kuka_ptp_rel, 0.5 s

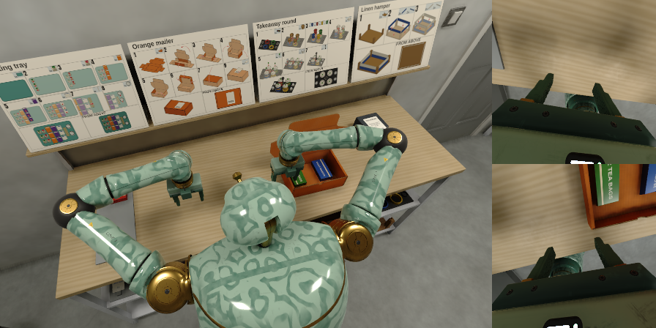R joints 137 46 -112 125 138 -95 102, 429 -183 163, 0 0 -100, 0 -100 0, 75. L joints 132 46 -106 124 139 -100 105, 431 178 162, -1 0 -100, -1 -100 0, 75. Torso joints 199. Base. Camera -96 98 1007, 59 -15 -79, -25 -97 -1

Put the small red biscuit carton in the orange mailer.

R: PTP_REL {A1 0.00, A2 0.08, A3 0.00, A4 0.02, A5 -0.01, A6 -0.01, A7 -0.04}
L: PTP_REL {A1 0.08, A2 6.64, A3 -5.12, A4 -7.45, A5 -2.34, A6 -0.92, A7 5.87}
L: GRIP(80.1)
SET_base({forward -0.1, left -0.4, turn_left 0.00})
